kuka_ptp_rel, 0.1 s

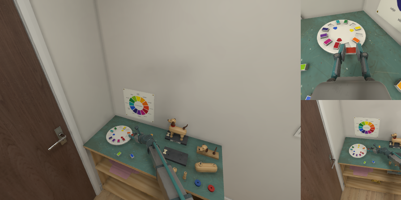R joints -38 74 163 164 71 -29 94, 721 667 72, 34 86 -38, 94 -34 7, 30. Torso joints 680. Base. Camera 38 205 894, 79 34 -51, 39 -92 0

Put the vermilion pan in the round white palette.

PTP_REL {A1 -1.19, A2 -0.41, A3 -1.6, A4 -1.6, A5 5.65, A6 4.91, A7 -3.28}
GRIP(26.7)
